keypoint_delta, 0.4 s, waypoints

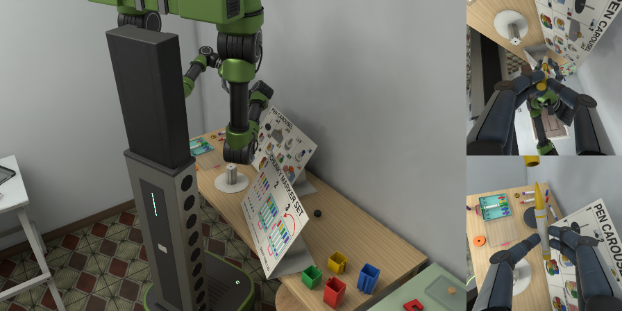R 29 862 1616, -1 72 69, 94 -23 25, 10, tips 0 -14 145, 12 13 147, -12 14 146. L -16 784 1708, 32 66 -68, 94 -33 12, 3, tips 0 11 145, 12 -8 146, -12 -11 146. Base. Camera 1169, -2 56 83, 100 3 0

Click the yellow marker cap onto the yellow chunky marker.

R496500503510498503491502498t500511496i500489495m500490496 L496501504496500499504498500t500489495i500509496m500510496 B503597470
